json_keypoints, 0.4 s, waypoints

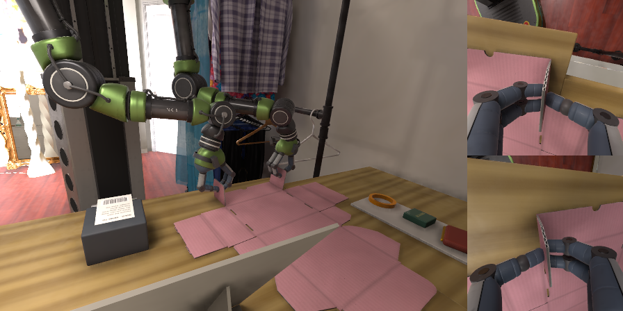R 353 124 842, 14 27 -95, 35 89 30, 0, tips 0 -8 128, 12 7 130, -12 7 130. L 442 348 842, -9 -22 -97, 36 90 -24, 0, tips 0 7 129, 12 -8 130, -12 -8 131. Base. Camera 755 -370 1174, -55 77 -32, 80 60 4
{"right": {"points": [335.7, 91.0, 956.4, 349.5, 114.6, 839.2, 356.4, 132.4, 845.2], "thumb": [0.0, -8.0, 128.2], "index": [11.5, 7.3, 129.7], "middle": [-11.5, 7.3, 129.8]}, "left": {"points": [452.9, 375.1, 958.0, 445.8, 357.3, 839.1, 438.6, 339.3, 843.9], "thumb": [0.0, 7.3, 128.8], "index": [11.5, -7.9, 130.1], "middle": [-11.5, -7.6, 130.6]}, "base": [0.0, 0.0, 0.000]}

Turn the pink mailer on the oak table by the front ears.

{"right": {"points": [352.8, 58.3, 957.2, 362.0, 83.5, 839.8, 365.8, 102.5, 845.9], "thumb": [0.0, 0.7, 122.6], "index": [11.5, 0.6, 126.0], "middle": [-11.5, 0.5, 126.0]}, "left": {"points": [416.3, 344.2, 958.8, 412.3, 325.3, 839.9, 408.3, 306.3, 844.8], "thumb": [0.0, -2.6, 122.8], "index": [11.5, -1.2, 126.2], "middle": [-11.5, 1.4, 126.6]}, "base": [0.0, -0.1, 0.000]}
